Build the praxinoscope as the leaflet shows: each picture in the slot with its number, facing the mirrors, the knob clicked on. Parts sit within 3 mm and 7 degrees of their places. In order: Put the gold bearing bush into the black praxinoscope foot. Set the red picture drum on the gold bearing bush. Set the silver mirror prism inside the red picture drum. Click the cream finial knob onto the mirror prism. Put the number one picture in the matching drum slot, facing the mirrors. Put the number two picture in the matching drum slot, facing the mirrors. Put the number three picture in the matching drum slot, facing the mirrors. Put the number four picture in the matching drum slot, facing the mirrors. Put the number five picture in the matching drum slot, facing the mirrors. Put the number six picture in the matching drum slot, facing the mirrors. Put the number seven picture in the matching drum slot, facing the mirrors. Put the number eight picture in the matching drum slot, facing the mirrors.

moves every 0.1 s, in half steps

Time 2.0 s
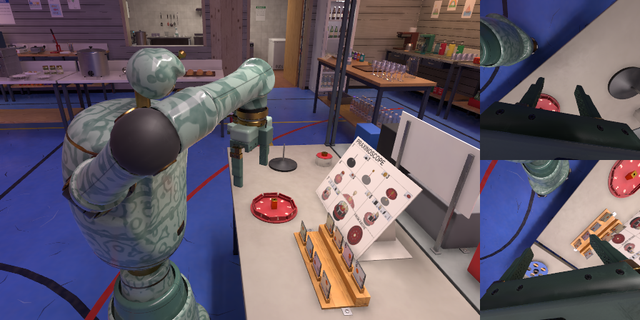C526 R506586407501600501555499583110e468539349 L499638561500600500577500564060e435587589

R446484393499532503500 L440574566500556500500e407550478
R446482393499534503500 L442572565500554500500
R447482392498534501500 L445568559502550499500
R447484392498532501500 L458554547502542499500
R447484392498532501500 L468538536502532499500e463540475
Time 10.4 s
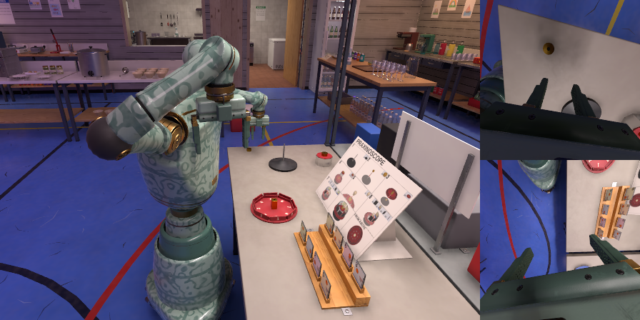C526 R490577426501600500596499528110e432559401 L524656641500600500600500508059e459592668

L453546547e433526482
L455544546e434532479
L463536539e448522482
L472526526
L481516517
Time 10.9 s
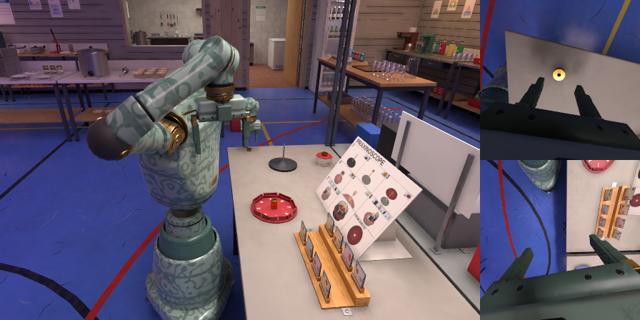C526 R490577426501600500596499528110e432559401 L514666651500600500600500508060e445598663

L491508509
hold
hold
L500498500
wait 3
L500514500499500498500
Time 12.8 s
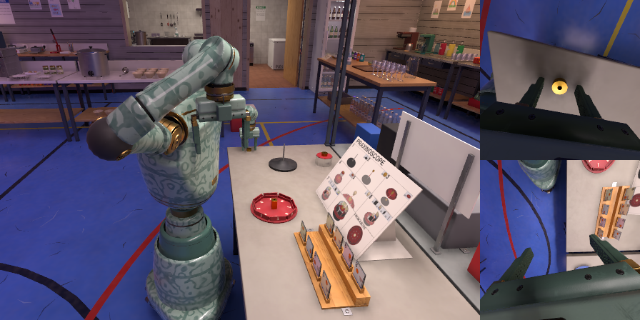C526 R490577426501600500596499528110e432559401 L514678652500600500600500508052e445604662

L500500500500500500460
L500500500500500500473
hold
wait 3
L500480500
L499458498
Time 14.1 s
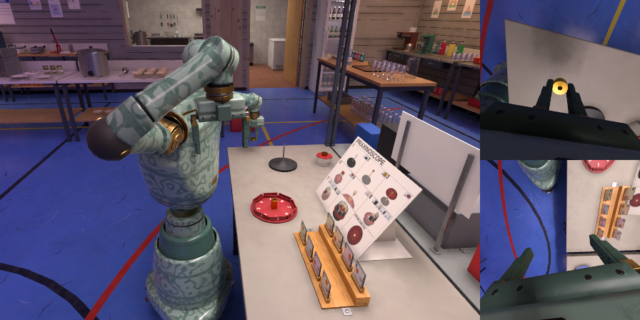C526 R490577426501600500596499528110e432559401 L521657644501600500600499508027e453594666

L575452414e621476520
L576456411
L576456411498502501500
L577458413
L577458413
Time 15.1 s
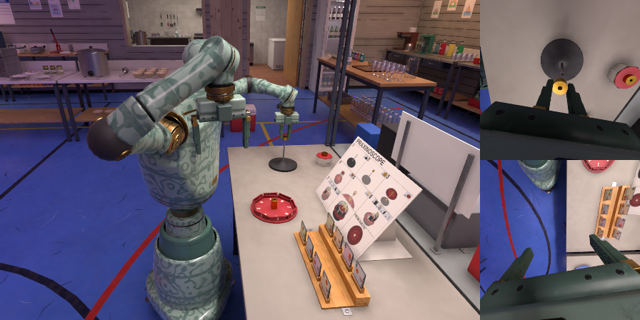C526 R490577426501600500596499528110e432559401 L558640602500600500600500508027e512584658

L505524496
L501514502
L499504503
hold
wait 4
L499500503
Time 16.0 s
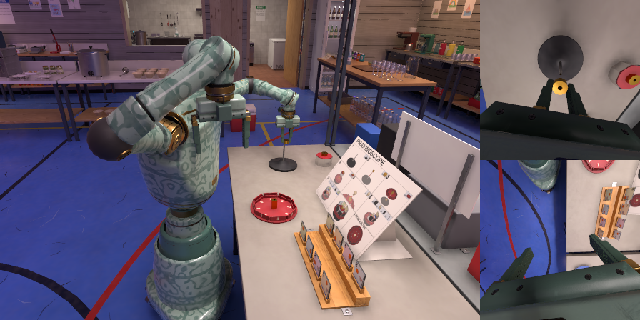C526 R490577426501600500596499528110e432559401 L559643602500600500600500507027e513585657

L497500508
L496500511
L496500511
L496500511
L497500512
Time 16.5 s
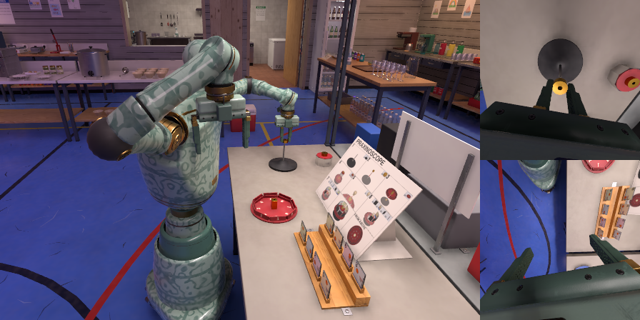C526 R490577426501600500596499528110e432559401 L558644604500600500600500508027e511585659

L497500512
L497502508
L499506503
L500510500
L500512500
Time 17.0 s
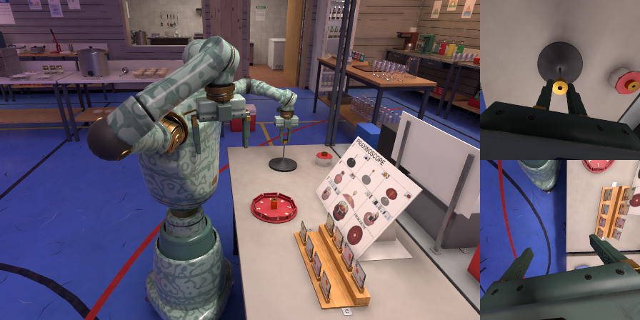C526 R490577426501600500596499528110e432559401 L558645606500600500600500507027e510585659

L498512501
L498510501
L500508500
L500510500
L500508500
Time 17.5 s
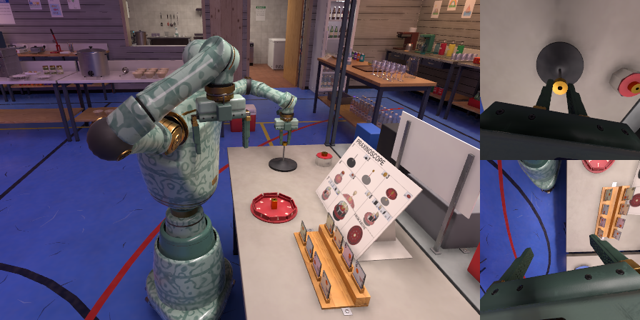C526 R490577426501600500596499528110e432559401 L558648606500600500600500507027e510586659

L500504500
hold
hold
L498516501
L498534501
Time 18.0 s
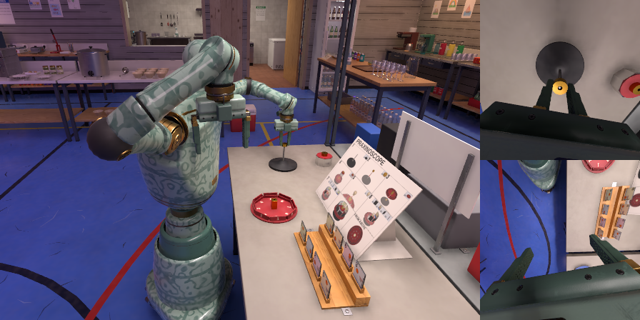C526 R490577426501600500596499528110e432559401 L558650606500600500600500508027e510586659

L500548500
L500554500
L500556500
L500550500
L500538500
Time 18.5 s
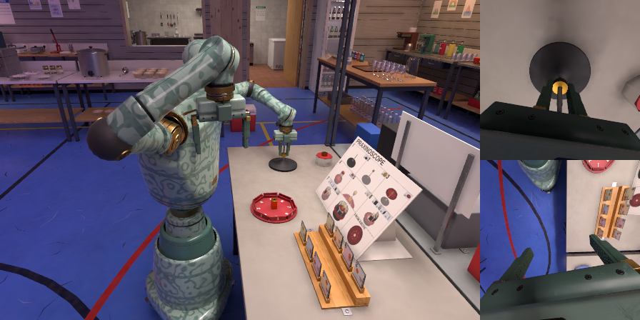C526 R490577426501600500596499528110e432559401 L558665606500600500600500507027e512590658

L500526500500500500519
L500512500
hold
L498500501
hold
hold
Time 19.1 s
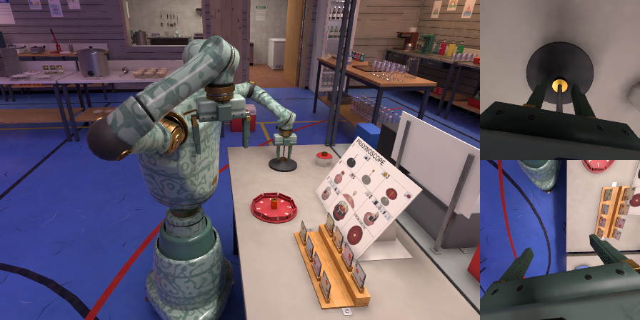C526 R490577426501600500596499528110e432559401 L558668606500600500600500507046e513590657

hold
L500476500500500500514
L500450500
L497422499
L497404493
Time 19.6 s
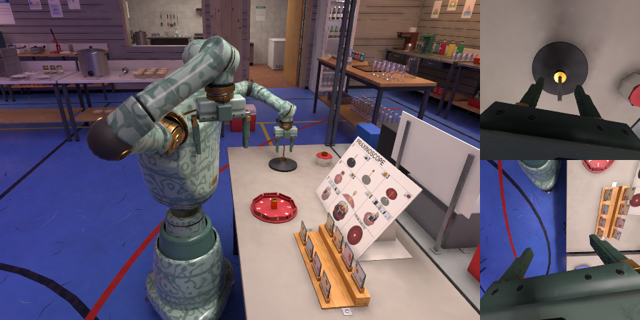C526 R490577426501600500596500528110e432559401 L558656606500600500600500508060e511588659

L491410465
L484428430e541474475
L478466398e567480455
L474498378
L468514370
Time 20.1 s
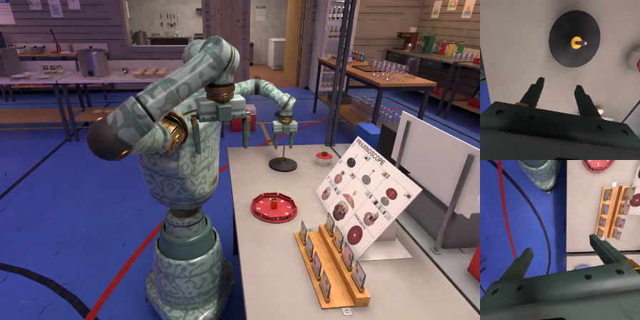C526 R490577426501600500596500528110e433559401 L553645582501600500600499508060e523584650

L467516368
L468518365
L468518365
L469516367
L469516367
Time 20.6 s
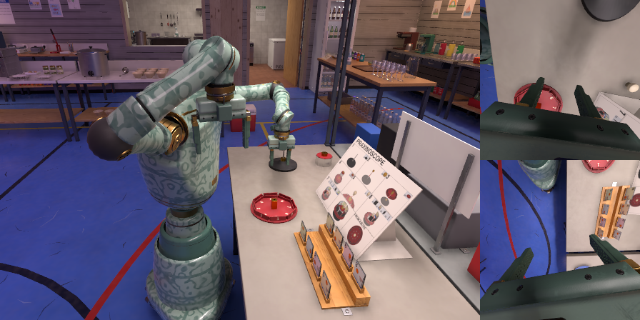C526 R490577426501600500596500528110e433559401 L545649546500600501600499508060e544583621

L468516365
L468518365498502501500
L468520370
L470524378498500501500
L478536407
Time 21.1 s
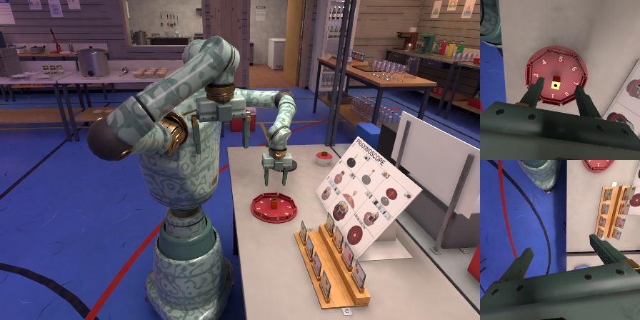C526 R490577426501600500596500528110e433559401 L537655512500600501600500507060e550586584

L487546442
L492544473497500499500
L496532491
L499518498
hold
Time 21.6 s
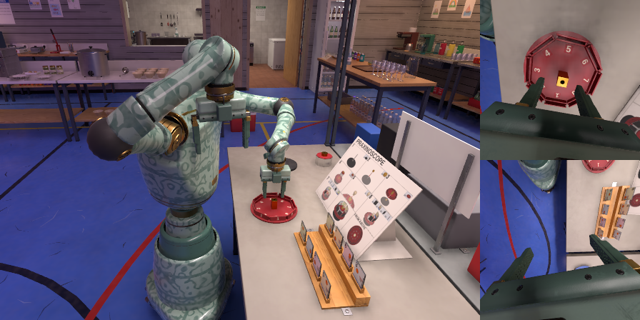C526 R490577426501600500596499528110e433559401 L536664507500600500600500507060e549593576

L500500500
hold
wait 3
L505514502
L508528503500498500500
L505536502
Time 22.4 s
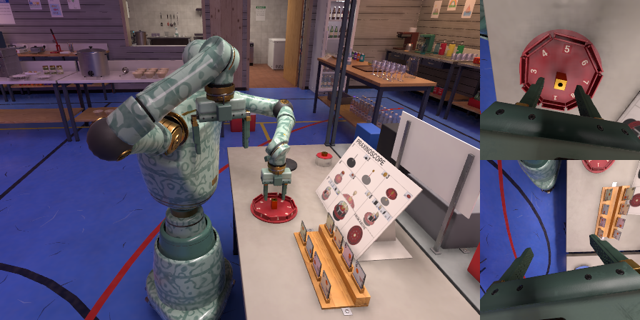C526 R490577426501600500596499528110e433559401 L537668507500600500600500508060e549595576

L500538500
L500532500
L500522500
L500512500
L498504501
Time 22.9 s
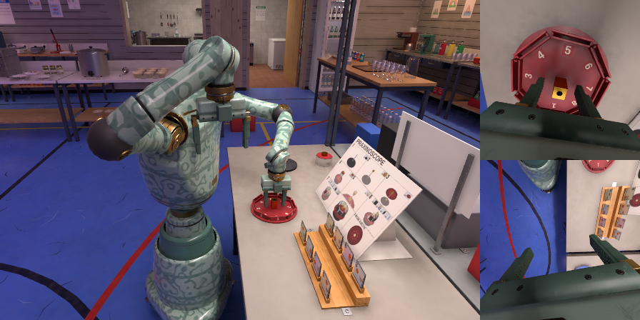C526 R490577426501600500596499528110e433559401 L537674507500600500600500508060e548600576

hold
L500498500500500500460
L500498500500500500460
L500498500500500500460
L498498501500500500473
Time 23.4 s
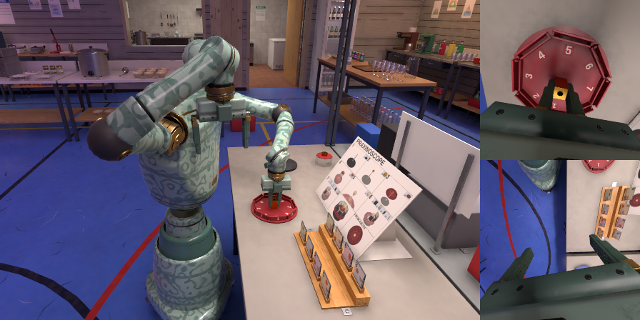C526 R490577426501600500596499528110e433559401 L537674507500600500600500508022e548600576

hold
hold
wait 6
L498478501
L499454503
L501428513
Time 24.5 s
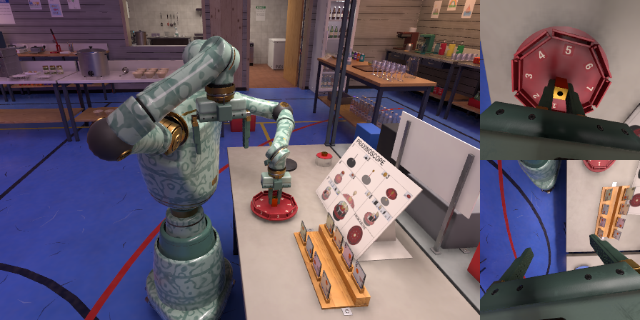C526 R490577426501600500596500528110e433559401 L537670507500600500600500508022e548597576

L505414526
L512422560
L520438594
L523454615500500500500
L524464623
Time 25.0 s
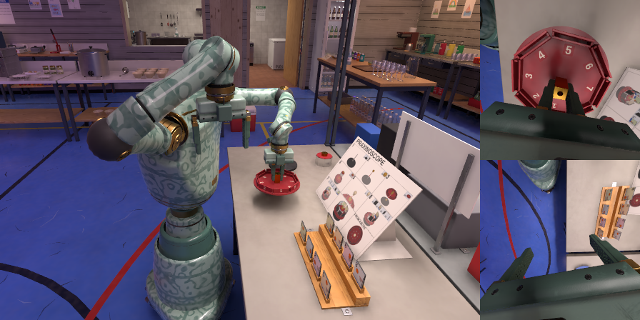C526 R490577426501600500596499528110e433559401 L541652526500600499600500508022e550584596

L525468625
L525468625
L524468623
L524468623
L527468624
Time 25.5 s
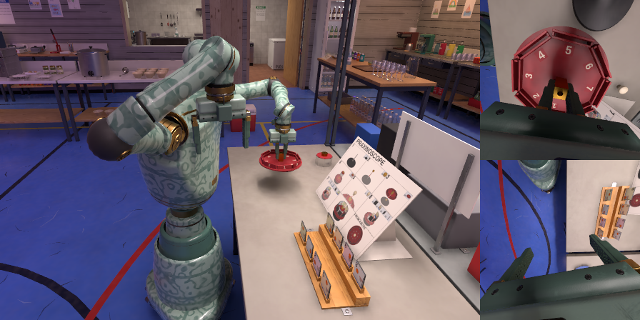C526 R490577426501600500596499528110e432559401 L548643559500600499600500508022e539580630

L527468624
L525468625
L524470623
L525470620
L523474615
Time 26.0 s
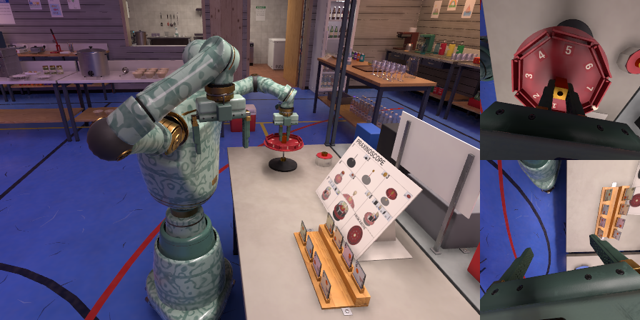C526 R490577426501600500596499528110e432559401 L555635592500600499600500508022e518581654

L518496589502502499500
L514518560
L508526532
L501524513
L499512503
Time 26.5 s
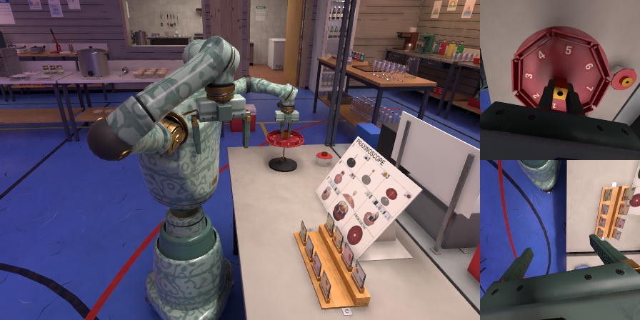C526 R490577426501600500596499528110e433559401 L558639606500600500600500507022e510584659

L498502501
hold
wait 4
L500502500
L499506498498498501500
L499508498
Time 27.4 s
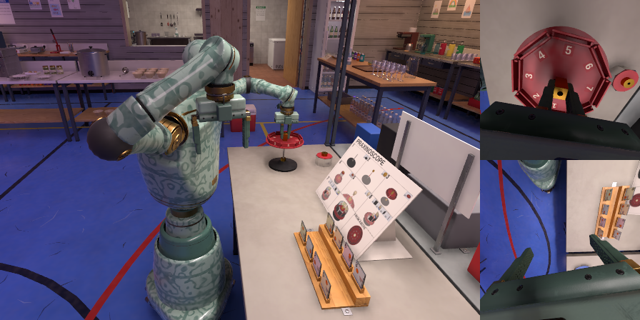C526 R490577426501600500596500528110e433559401 L558640606500600500600500508022e510584659

L499508498
L500510500
L498510501
L498510501
L498508501
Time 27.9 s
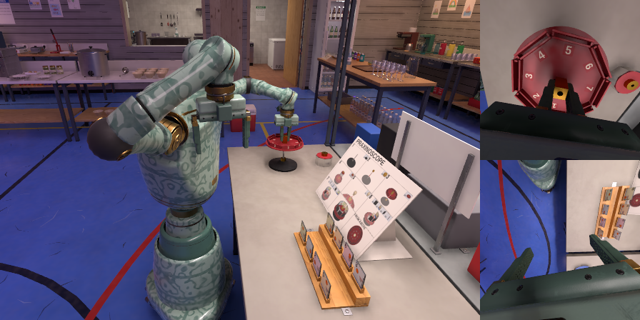C526 R490577426501600500596500528110e433559401 L558643606499600499600501508022e510585659

L500508500
L499508498
L499508498
L498504501
hold
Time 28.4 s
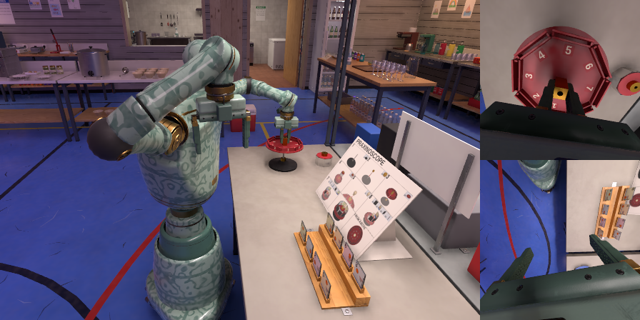C526 R490577426501600500596500528110e433559401 L558646605499600500600501508022e510585659

hold
L500498500
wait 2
L499514498
L499530498
L500542500
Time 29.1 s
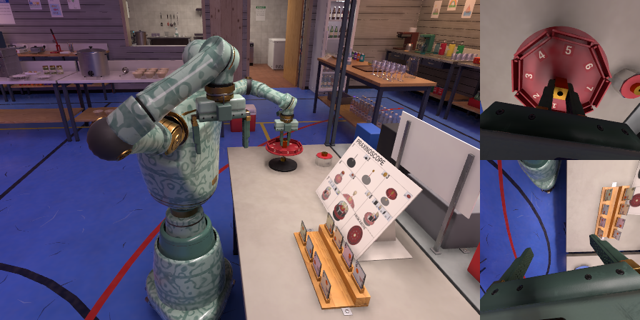C526 R490577426501600500596499528110e433559401 L558651605499600500600501508022e511586659

L500548500
L500548500
L499544498
L499534498
L500522500499500498523
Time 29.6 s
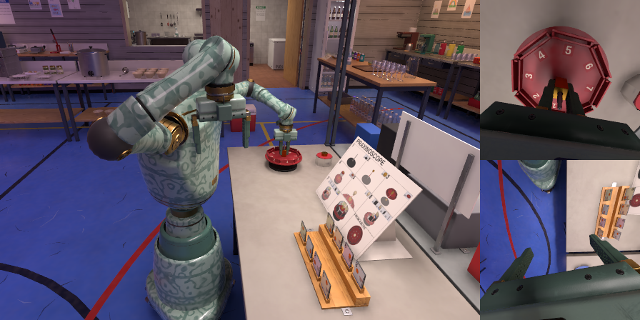C526 R490577426501600500596499528110e433559401 L558663606499600500600501508022e512589658

L500510500
L498502501500500500500
hold
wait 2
L497480499500500500515
L498458501
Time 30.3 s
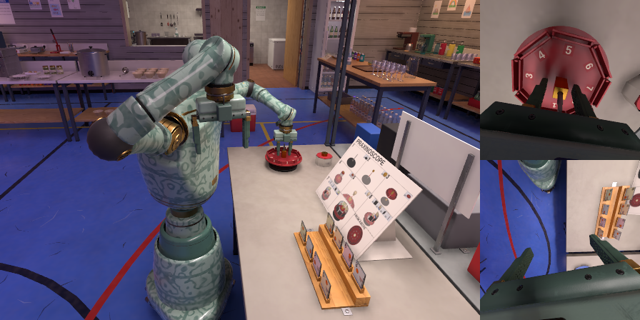C526 R490577426501600500596500528110e433559401 L558662605500600500600500508060e512589658

L500434500
L502416499
L512406501
L528410505
L567442507e537478479
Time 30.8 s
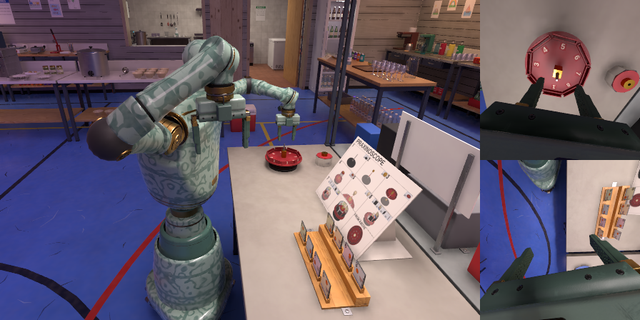C526 R490577426501600500596499528110e433559401 L561640606500600499600500508060e511585659

L601482510
L619508511
L621520512
L622522513501500497500
L620524514
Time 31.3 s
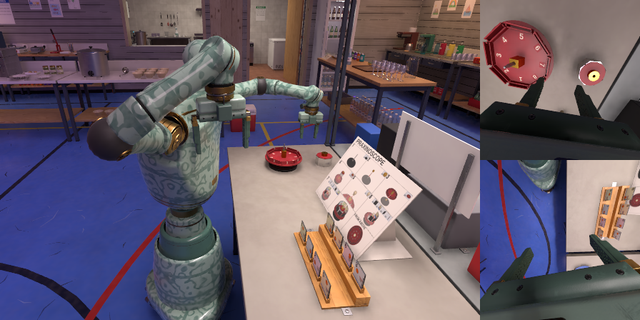C526 R490577426501600500596499528110e433559401 L591641609498600499600502508060e529583645

L617528511
L605534510
L573544507
L539548504
L517542503502500495500
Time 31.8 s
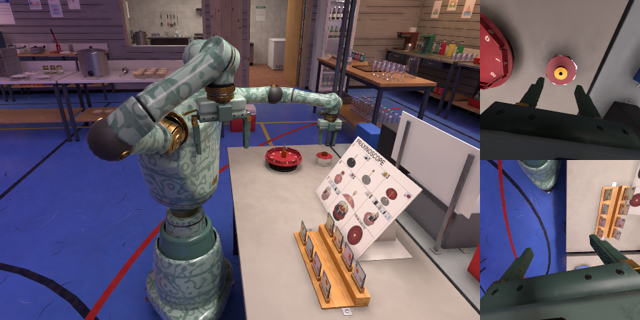C526 R490577426501600500596499528110e433559401 L613651611498600499600502508060e543590624

L505530502
hold
L500504500
hold
hold
hold
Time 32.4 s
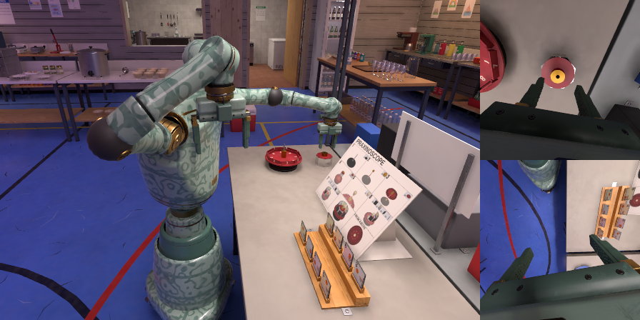C526 R490577426501600500596499528110e432559401 L614655611500600500600500508060e543592624

hold
hold
L494512505
L488526508
L490536507
L496538502e502512495
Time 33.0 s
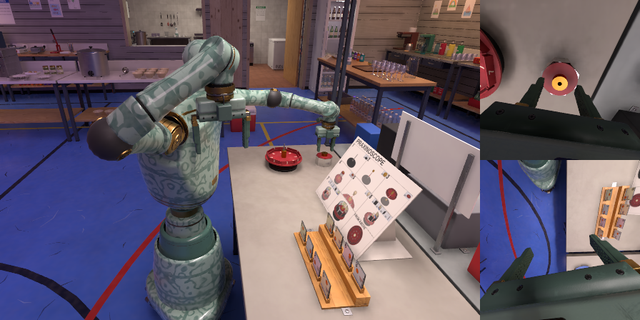C526 R490577426501600500596499528110e433559401 L612661612500600500600500508060e542594625

L499532498
L499522498
L498512501
hold
hold
L500498500500500500460
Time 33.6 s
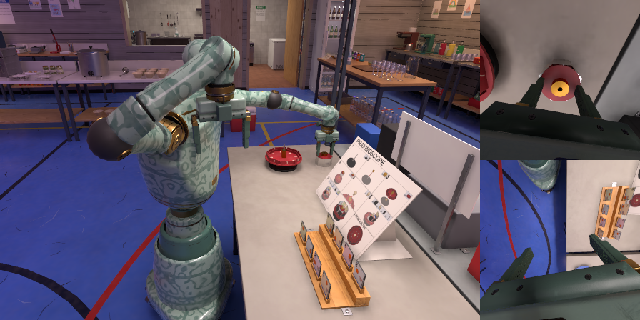C526 R490577426501600500596499528110e433559401 L612666612500600500600500508060e542596624

L500498500500500500460
L498498501500500500460
L498498501500500500469
hold
hold
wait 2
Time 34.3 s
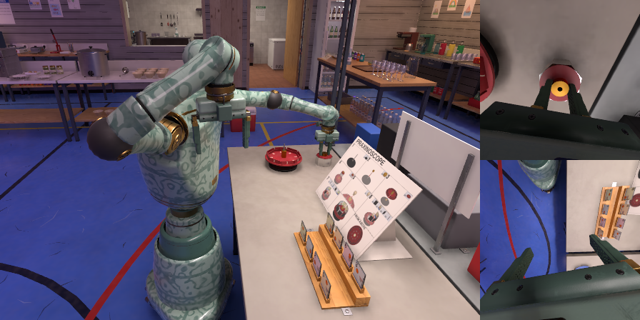C526 R490577426501600500596500528110e432559401 L612665612500600500600500508031e542596624

L500478500
L497456499
L490430498
L477412497500502500500
L447412495501504502500
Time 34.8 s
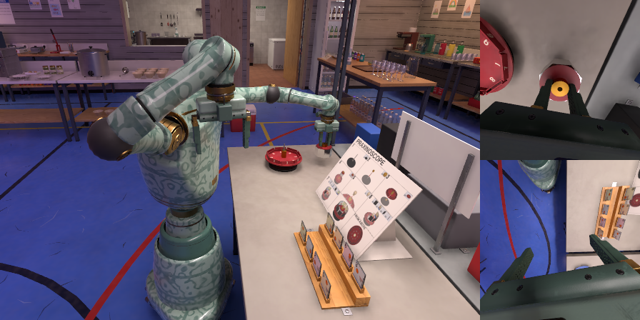C526 R490577426501600500596500528110e433559401 L609650612501600500600499507031e540589629

L417422491499506503500
L396432487499508503500e438464578
L384442486499508503500e435468571
L382446485499508503500
L382448487499510503500
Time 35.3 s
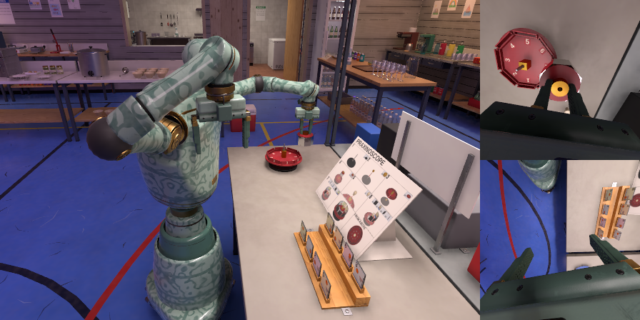C526 R490577426500600500596500528110e432559401 L580633608501600500600499500031e524581649

L387450487499510503500
L396456487500508504500
L414480490500506504500
L439508492501504502500
L469522494
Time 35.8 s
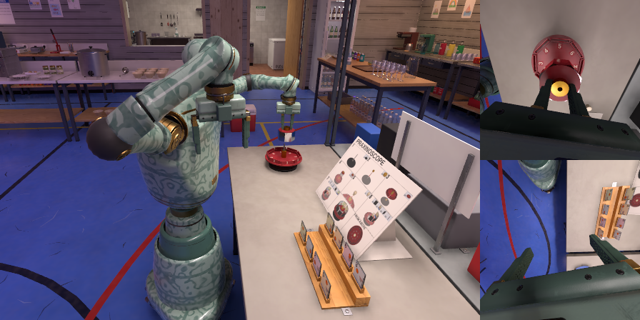C526 R490577426501600500596500528110e432559401 L559628606501600501600499494031e511581659

L488522499
L497514499
hold
L498498501
hold
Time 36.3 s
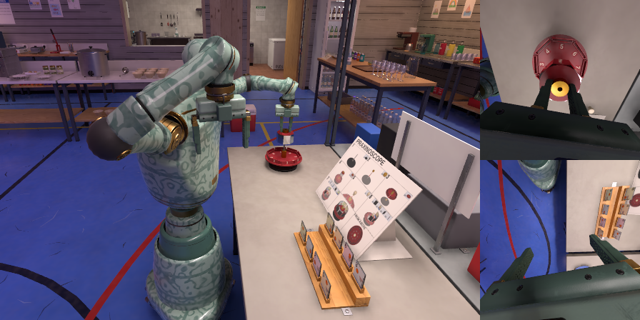C526 R490577426501600500596499528110e432559401 L558631606500600500600500494031e510582659

hold
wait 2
L501512497501500502500
L503528497502500505500
L504536498505500506500
L504536498504500505500
